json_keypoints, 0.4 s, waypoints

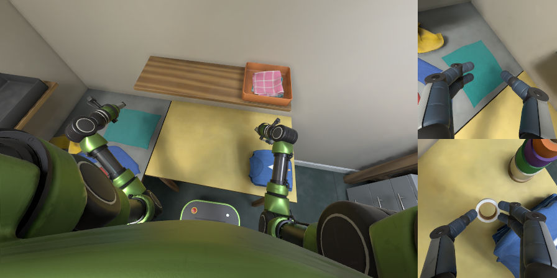R 541 -241 100, 28 -21 -94, -58 -82 1, 35, tips 0 -26 145, 12 27 147, -12 25 146. L 488 503 269, 59 40 -71, 70 -69 20, 47, tips 0 33 145, 12 -31 146, -12 -32 147. Base. Camera 96 9 869, 45 6 -89, 13 -99 0
{"right": {"points": [507.0, -215.9, 212.3, 556.8, -218.6, 99.8, 525.0, -263.4, 100.2], "thumb": [0.0, -26.2, 145.1], "index": [11.5, 26.8, 146.7], "middle": [-11.5, 24.9, 146.3]}, "left": {"points": [417.8, 456.0, 354.3, 511.6, 480.5, 276.0, 464.6, 526.5, 262.8], "thumb": [0.0, 32.7, 145.3], "index": [11.5, -31.2, 146.3], "middle": [-11.5, -31.7, 146.7]}, "base": [0.0, 0.0, 0.000]}

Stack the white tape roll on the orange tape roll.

{"right": {"points": [508.9, -327.5, 292.3, 534.6, -326.3, 173.4, 508.1, -356.8, 174.2], "thumb": [0.0, -16.1, 142.7], "index": [11.5, 17.6, 144.8], "middle": [-11.5, 17.7, 144.6]}, "left": {"points": [417.7, 456.0, 354.3, 511.5, 480.5, 276.0, 464.5, 526.5, 262.8], "thumb": [0.0, 32.9, 145.3], "index": [11.5, -31.5, 146.3], "middle": [-11.5, -31.3, 146.7]}, "base": [0.0, 0.0, 0.001]}
